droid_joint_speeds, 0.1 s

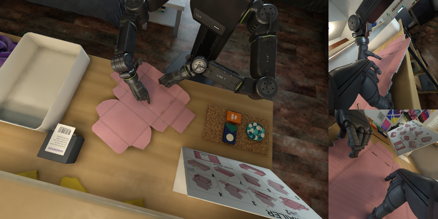R joints 80 15 -78 52 104 -65 -51, 626 -16 11, 1 0 -100, 16 99 0, 60, tips 12 -11 103, 12 88 104, 5 36 62, -8 34 55, -18 33 50. L joints 67 43 -81 123 32 -57 54, 493 29 8, 22 -16 -96, -79 55 -27, 31, tips 12 -9 91, 13 -70 91, 5 -36 63, -8 -34 55, -18 -33 50. Torso joints 544. Base. Camera 815 220 711, -28 -15 -95, -63 77 6

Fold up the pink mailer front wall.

[0.00, 0.00, 0.00, 0.00, 0.00, 0.00, 0.00, 0.44, 0.013, 0.013, 0.005, 0.000, 0.000, 0.000, 0.000, 0.000, 0.000, 0.000, 0.000, 0.000, 0.000, 0.000, 0.000, -0.04, 0.08, 0.12, 0.07, -0.17, 0.19, 0.05, 0.62, 0.000, 0.000, 0.000, 0.000, 0.000, 0.000, 0.000, 0.000, 0.000, 0.000, 0.000, 0.000, 0.000, 0.000, 0.000, 0.000, 0.000, 0.000, 0.00]
